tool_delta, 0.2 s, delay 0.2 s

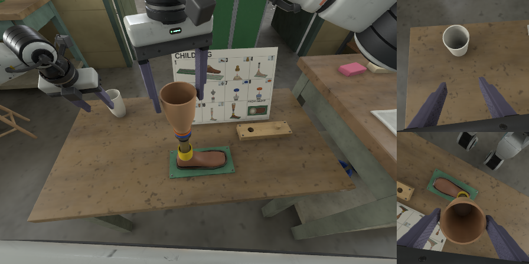R -44 254 288, 0 100 0, -91 -1 -42, 92. L -343 398 417, -7 94 34, 98 0 19, 67. Base. Head 2 53. Camera 577, 0 79 61, 100 0 0

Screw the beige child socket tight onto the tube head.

R500500500500500485486 B500500500 E500500
